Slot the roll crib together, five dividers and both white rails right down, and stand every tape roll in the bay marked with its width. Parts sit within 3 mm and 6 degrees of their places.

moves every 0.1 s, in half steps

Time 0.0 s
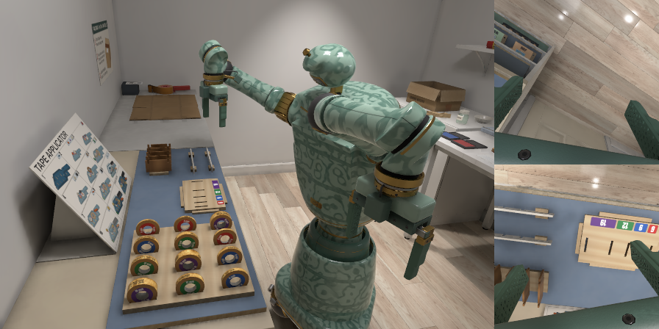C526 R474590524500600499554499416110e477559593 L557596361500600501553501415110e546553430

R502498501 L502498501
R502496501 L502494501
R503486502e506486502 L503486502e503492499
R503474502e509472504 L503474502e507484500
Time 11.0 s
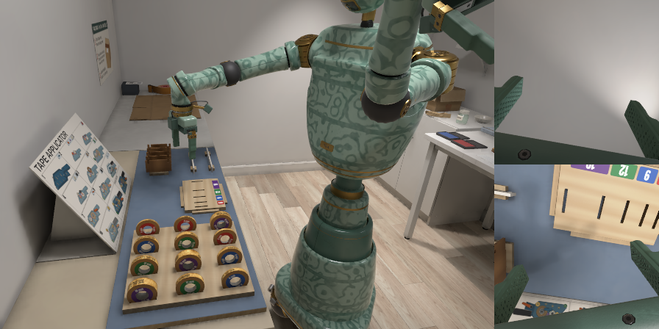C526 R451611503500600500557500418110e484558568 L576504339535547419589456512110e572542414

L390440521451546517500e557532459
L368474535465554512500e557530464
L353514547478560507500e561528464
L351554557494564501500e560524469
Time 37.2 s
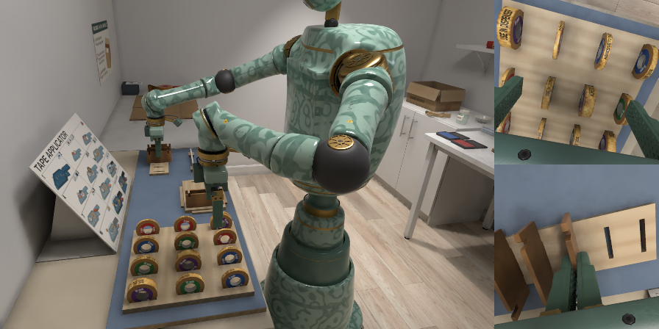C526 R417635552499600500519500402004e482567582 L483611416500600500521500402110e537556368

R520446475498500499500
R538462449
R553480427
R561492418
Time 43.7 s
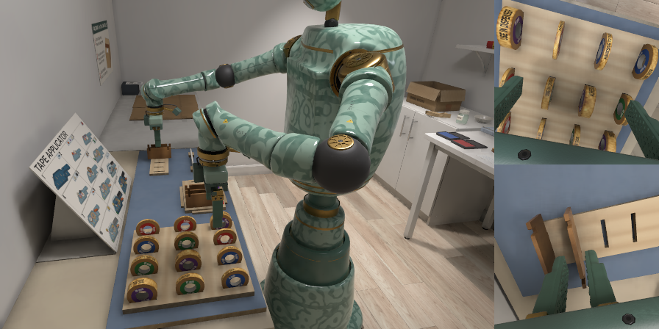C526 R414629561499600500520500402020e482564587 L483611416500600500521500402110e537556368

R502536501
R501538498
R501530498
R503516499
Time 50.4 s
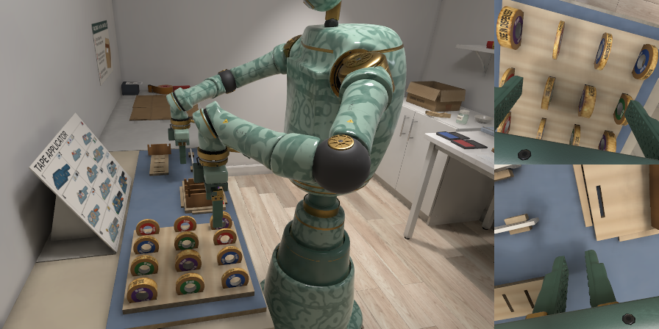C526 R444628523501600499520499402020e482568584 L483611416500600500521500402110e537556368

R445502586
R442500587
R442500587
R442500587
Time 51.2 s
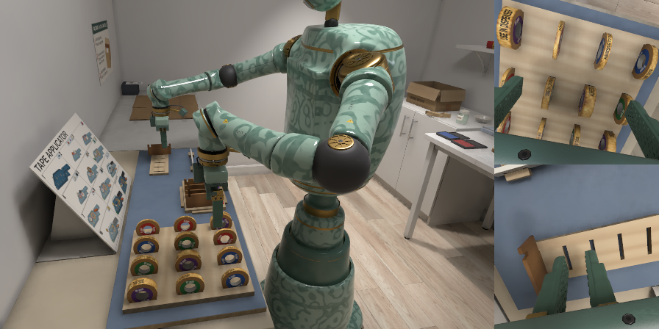C526 R420629560501600499519499402020e485564592 L483611416500600500521500402110e537556368

R448498576
R460498558
R475498536
R489500516
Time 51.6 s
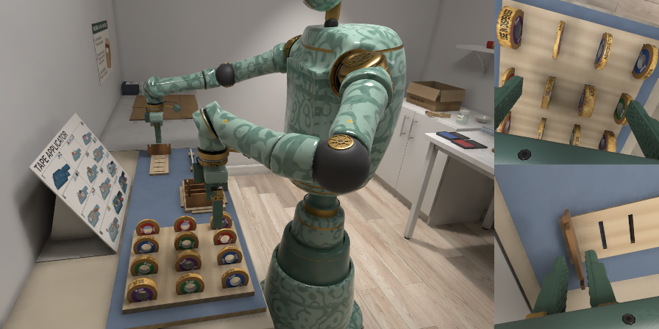C526 R413629571500600499519499402020e482563588 L483611416500600500521500402110e537556368

hold
hold
hold
R500518500
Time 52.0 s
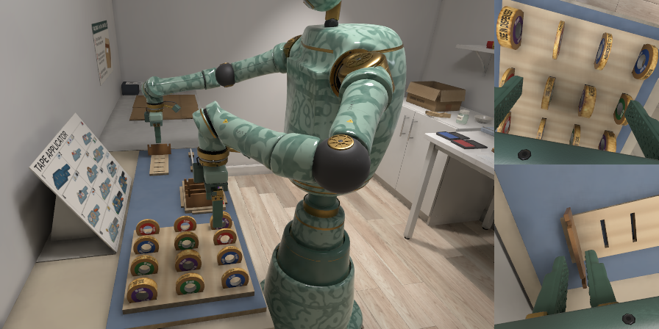C526 R412629571500600500519500402020e482563588 L483611416500600500521500402110e537556368

R500536500
R501540498
R501530498
R502516501
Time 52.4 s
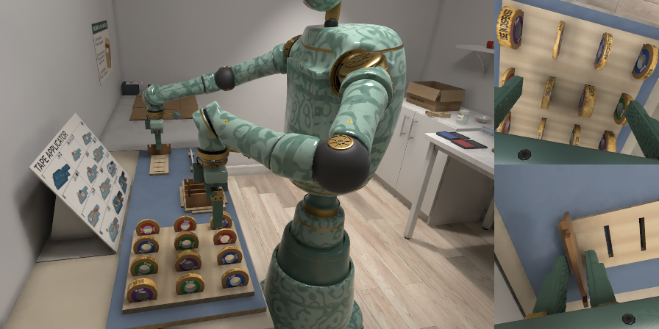C526 R412637571500600500519500402020e482566585 L483611416500600500521500402110e537556368

hold
hold
R500498500500500500480
hold
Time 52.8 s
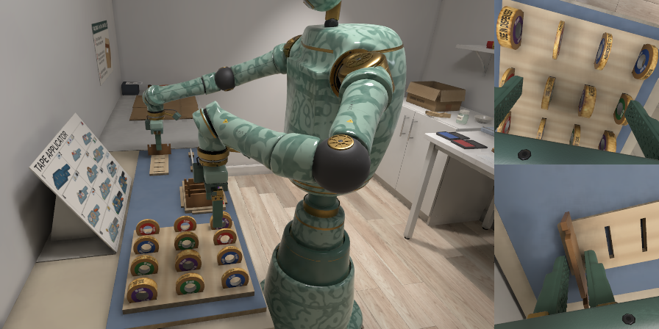C526 R412637571500600500519500402005e482566585 L483611416500600500521500402110e537556368

hold
hold
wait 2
R503470499
R506444495
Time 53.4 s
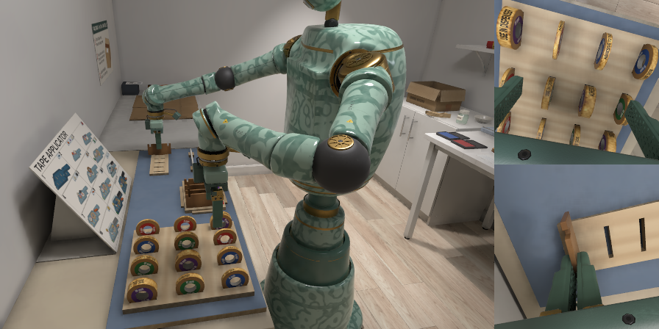C526 R413635571500600500519500402004e482565586 L483611416500600500521500402110e537556368

R524446473
R546464444
R562482424
R569494414
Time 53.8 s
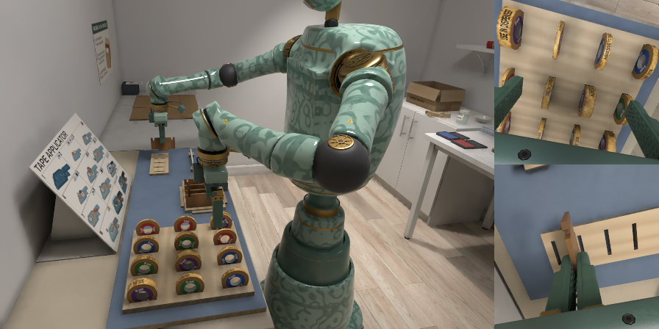C526 R419627563499600500519500402004e485564593 L483611416500600500521500402110e537556368

R572502414
R572502411
R572500411
R572500411
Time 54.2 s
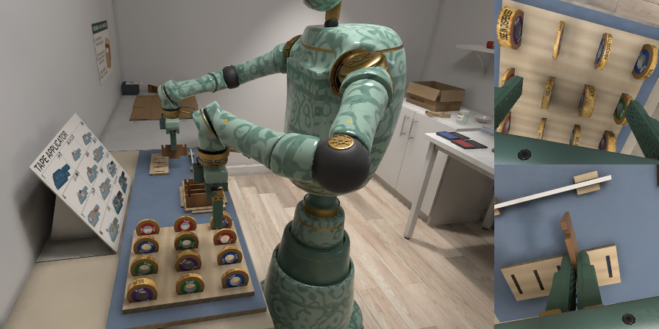C526 R435626542500600500519500402004e486566594 L483611416500600500521500402110e537556368

R572502411
R570500413
R570500413
R567500417499500502500
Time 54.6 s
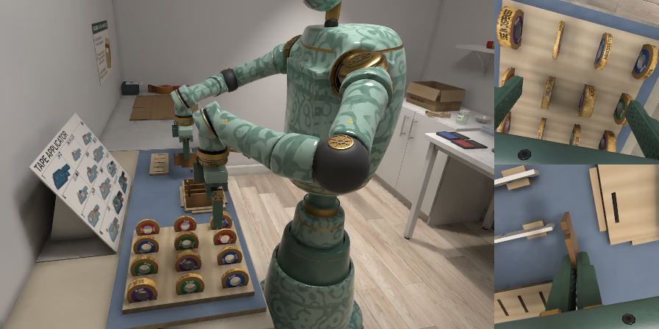C526 R450627523500600500519500402004e484568587 L483611416500600500521500402110e537556368

R553510434
R537520453
R523528474
R508528491498498499500
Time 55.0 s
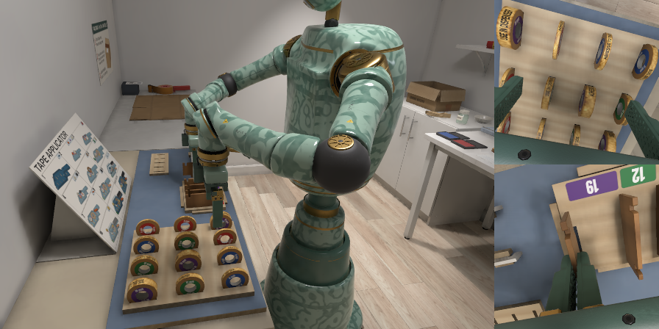C526 R459630513499600500519500402004e483571581 L483611416500600500521500402110e537556368

R503518499
hold
hold
R499506502
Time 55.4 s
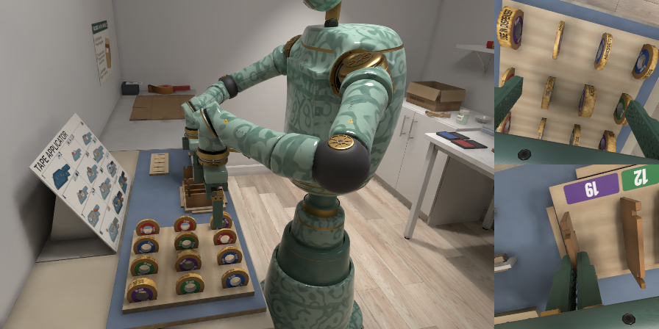C526 R459633513500600499520499402004e484573581 L483611416500600500521500402110e537556368

R499512504500502500500
R502508501
R501502498
R501500496
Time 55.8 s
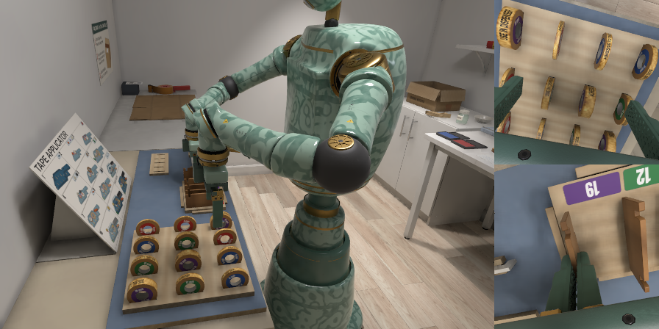C526 R459634513500600499519499402004e484574581 L483611416500600500521500402110e537556368

R502500494
R502502497
R500504500
R501510503
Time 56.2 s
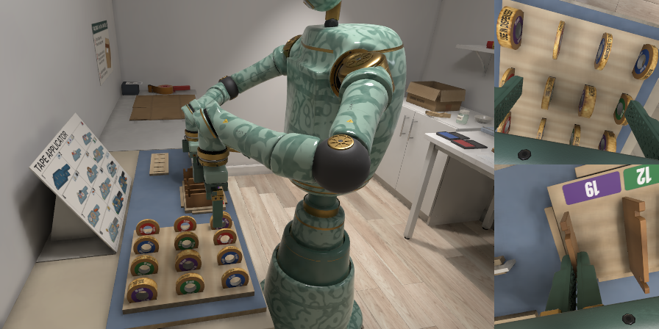C526 R459635513500600500519500402004e484574580 L483611416500600500521500402110e537556368

R502514501
R502514501
R500510500
hold
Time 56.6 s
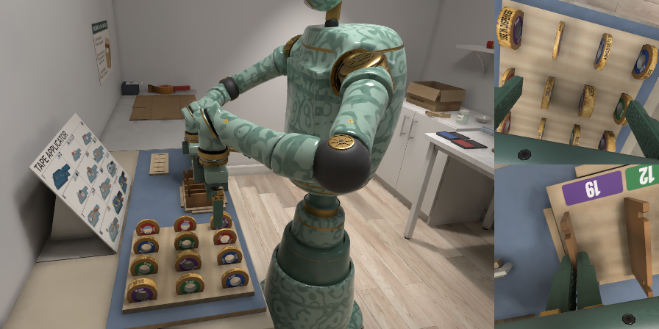C526 R459637513500600499519499402004e485575580 L483611416500600500521500402110e537556368

hold
hold
R500504500
R500500500500500500510
R500500500500500500509
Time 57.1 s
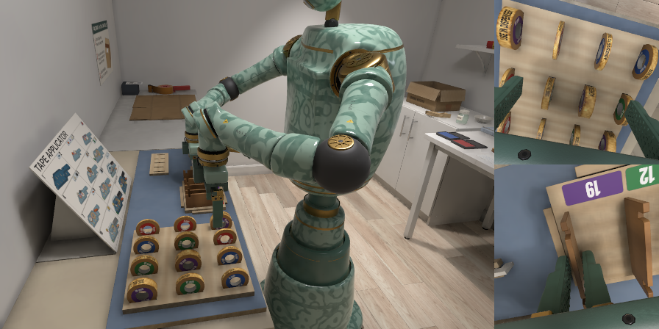C526 R459637513500600500519500402014e485575580 L483611416500600500521500402110e537556368

R500498500
hold
R500494500
R500474500
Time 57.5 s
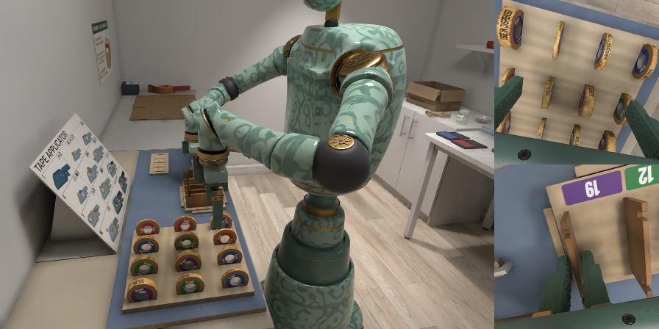C526 R459636513500600499519499402013e485574580 L483611416500600500521500402110e537556368

R499454504500504500519
R494456523500522500500
R488470545500542500500
R483488563500558500500
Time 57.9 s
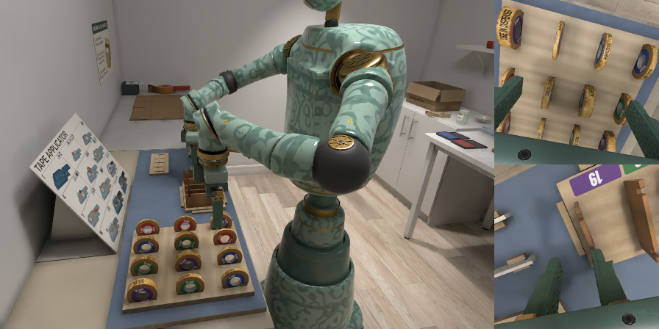C526 R457628519500600499498499400032e484569585 L483611416500600500521500402110e537556368

R480498574500568500500
R482502575500570500500
R480504574500570500500
R480506574501570498500
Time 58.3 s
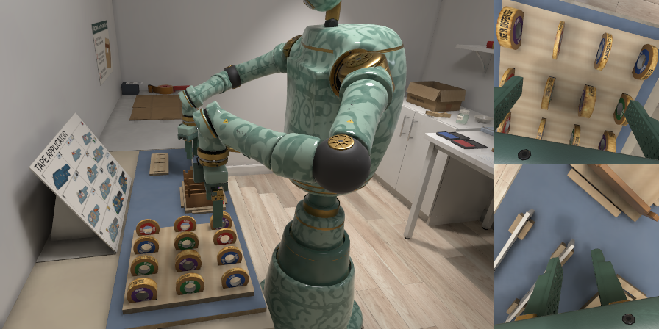C526 R452629535500600499448499414032e488566596 L483611416500600500521500402110e537556368

R479508576501570498500
R480512574502570501500
R480514574502570501500
R481514570500568500500
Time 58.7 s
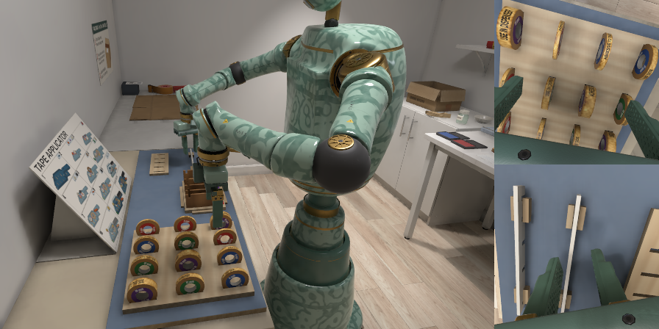C526 R448631551500600500412500452032e493563605 L483611416500600500521500402110e537556368

R482514565500562500500
R487510550502546501500
R493506531502528501500
R497502515500514500500
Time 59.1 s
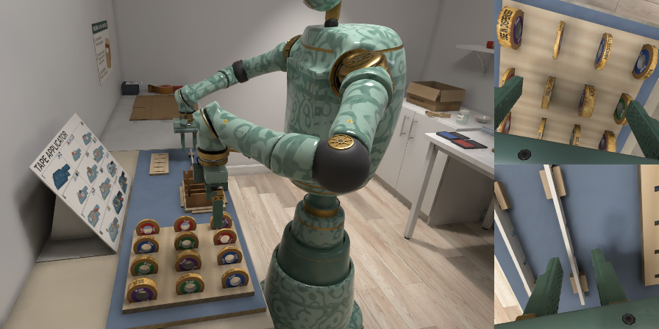C526 R445633560500600500402500480032e496562609 L483611416500600500521500402110e537556368

hold
hold
hold
R507514497501498503500
R513530495
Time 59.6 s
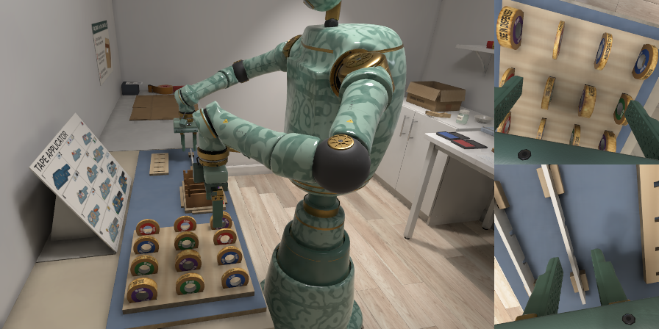C526 R446634560500600500402500481032e497563609 L483611416500600500521500402110e537556368

R515542496499498502500
R511544498
R506536499
R503524499
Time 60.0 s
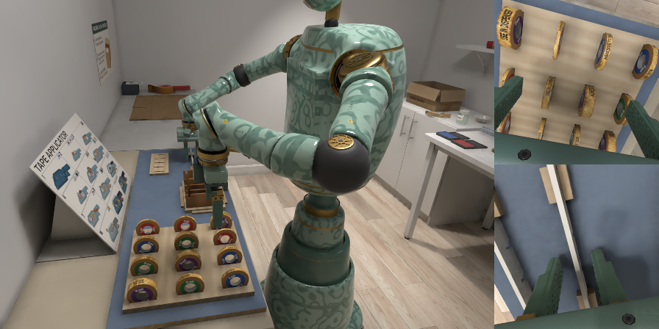C526 R448643560499600500402499480032e498566608 L483611416500600500521500402110e537556368

hold
hold
R500500500
R500500500500500500468
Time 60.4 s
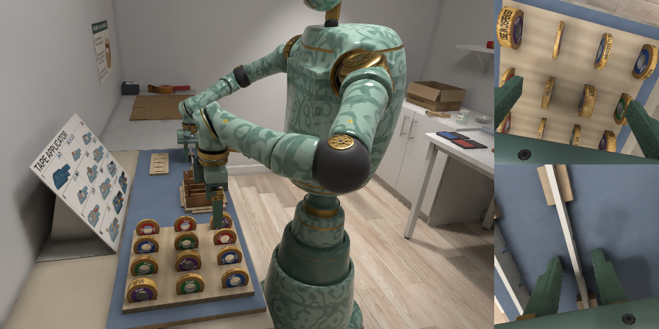C526 R448645560499600500402499480032e498567608 L483611416500600500521500402110e537556368

hold
hold
hold
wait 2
R500472500
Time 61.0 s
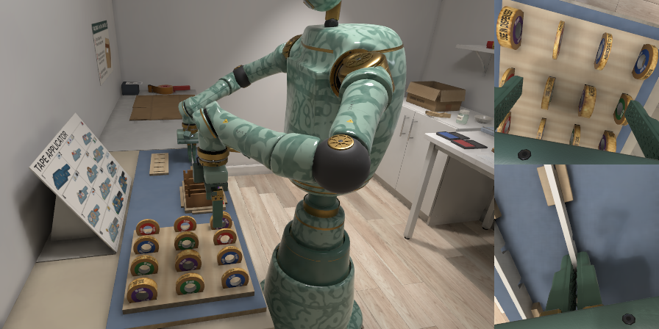C526 R448645560499600500402499480004e498567608 L483611416500600500521500402110e537556368

R501442498
R502426490500496500500
R503426478500486500500
R503446468500462500500
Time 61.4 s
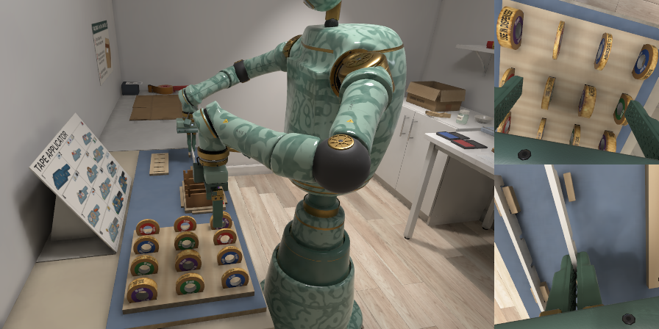C526 R448633558499600500403499477004e497561610 L483611416500600500521500402110e537556368

R503470461500440500500
R504488452500428500500
R504496445501426498500
R507500441501426498500
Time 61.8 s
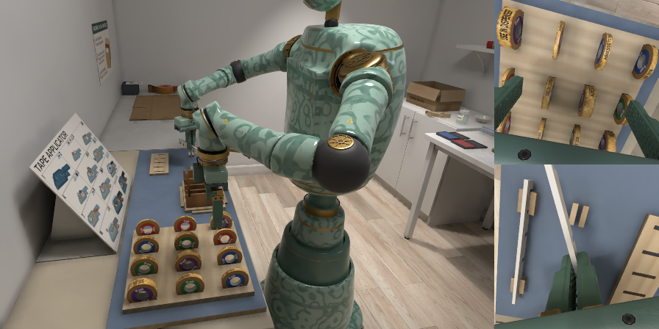C526 R449627547499600499426499432004e493562605 L483611416500600500521500402110e537556368

R505500443500426500500
R505498443500426500500
R505498443500426500500
R505500440500426500500e481520457
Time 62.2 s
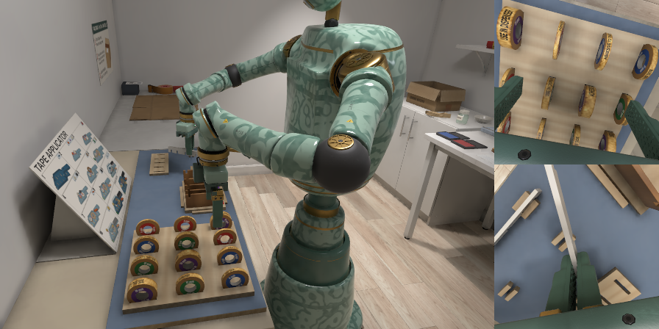C526 R450627535499600499473499404004e488565597 L483611416500600500521500402110e537556368

R505500440500426500500e482520456
R507500441500426500500e483516454
R505498443500426500500e483512454
R507498441500426500500e484512453
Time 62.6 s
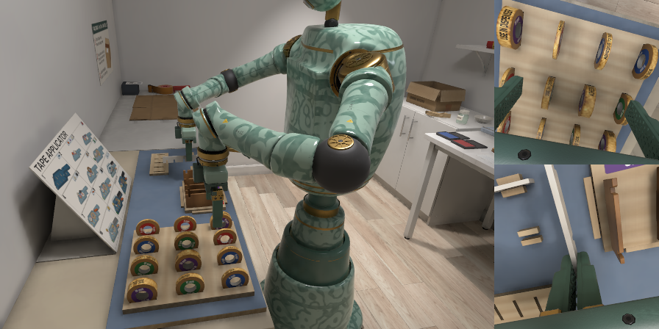C526 R451627522500600499528499404004e484569587 L483611416500600500521500402110e537556368

R507498441500428500500e485512451
R507498441500426500500
R507498441500426500500
R507500441500426500500
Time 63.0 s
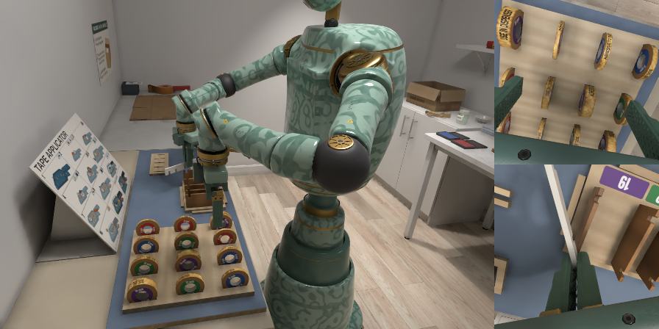C526 R452627510500600499574500432004e481571576 L483611416500600500521500402110e537556368

R507500441499426502500
R507498441499426502500
R507498441500426500500
R505498443500428500500
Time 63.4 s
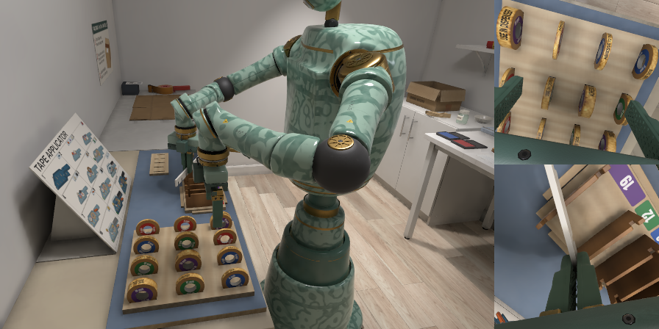C526 R453627499500600499597500474004e480572565 L483611416500600500521500402110e537556368

R508500447500434500500
R505502462500450500500
R503506478499470502500
R502504490499486502500
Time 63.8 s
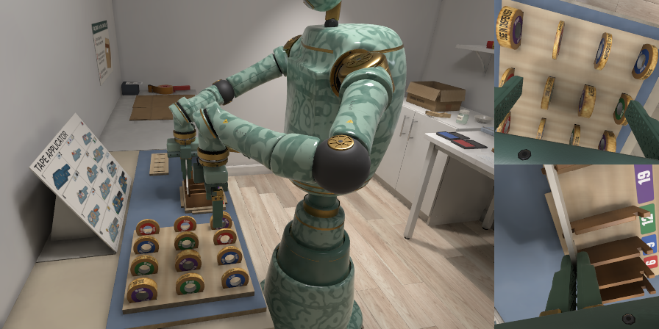C526 R454628488500600499598500518004e480573557 L483611416500600500521500402110e537556368

hold
hold
hold
R501502506499500497500
R503506507
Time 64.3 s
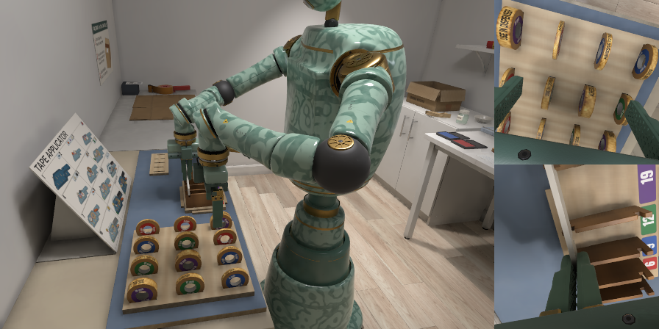C526 R455628488501600499598500520004e480573557 L483611416500600500521500402110e537556368

R501506506
R501506503500502500500
R502510501
R502514501
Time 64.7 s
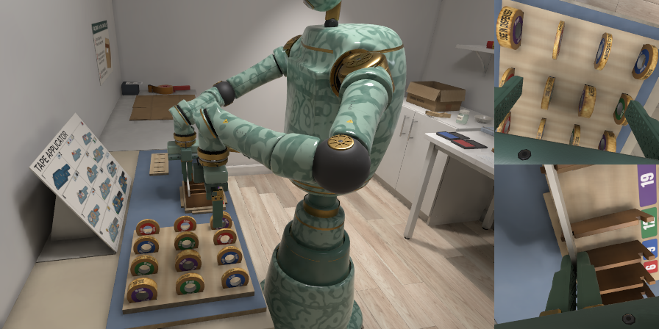C526 R455630489501600499598499519004e480574557 L483611416500600500521500402110e537556368

R500514500e508514498
R500514500
R501512498
R501512498
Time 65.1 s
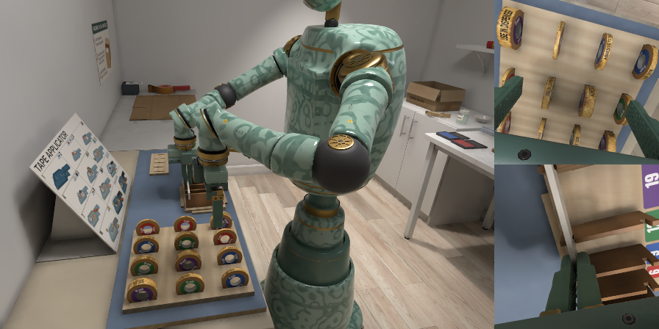C526 R455633489501600499598499520004e482577557 L483611416500600500521500402110e537556368

R503516499
R502520501
R501520498
R501514498
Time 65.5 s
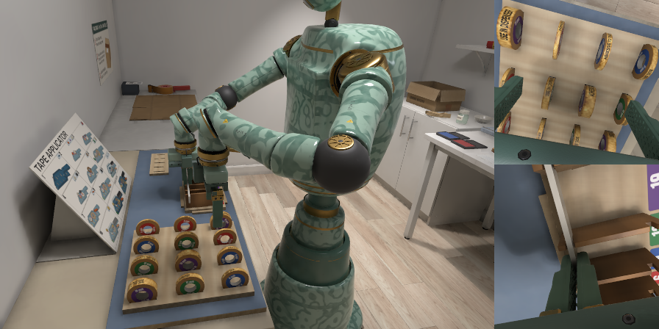C526 R455636489501600499598499519004e482578556 L483611416500600500521500402110e537556368

hold
hold
R502506501
R502500501500500500510
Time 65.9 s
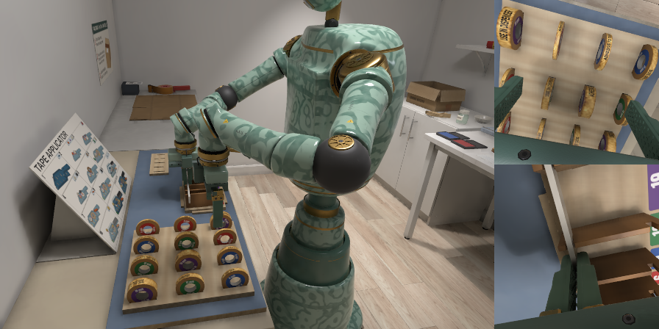C526 R455636489501600499598499519004e482578556 L483611416500600500521500402110e537556368

R502500501500500500509
hold
R500498500
R500494500
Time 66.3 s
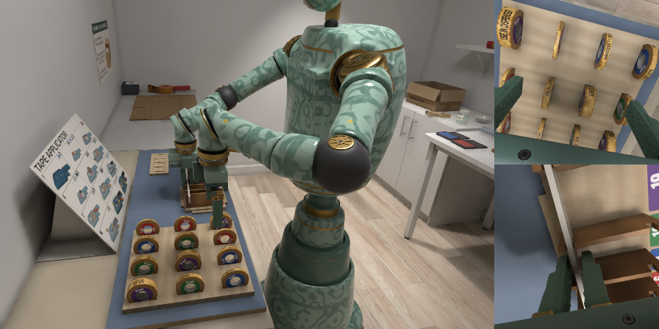C526 R455636489501600499598499519013e482578556 L483611416500600500521500402110e537556368

R500474500
R499452504500500500507
R500436522
R499428540
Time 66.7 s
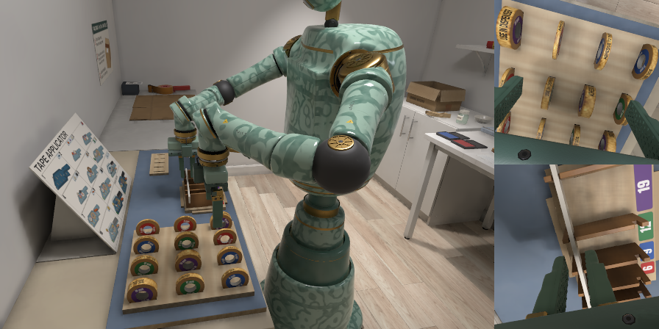C526 R455627491501600499598500519020e480574559 L483611416500600500521500402110e537556368

R497424557501500498500
R496426565
R497430568503500499500
R498434562
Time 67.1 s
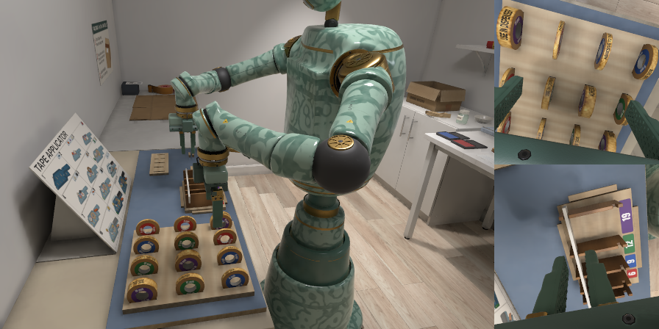C526 R454610505500600499598500520020e477564572 L483611416500600500521500402110e537556368

R497450547
R498468530
R500484514
hold
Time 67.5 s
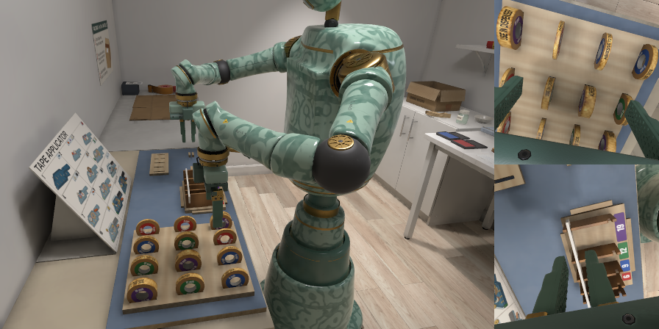C526 R454604511501600500598500520020e477559579 L483611416500600500521500402110e537556368

hold
R508520523500500500512
R516542547e528534541
R524558568e541544557
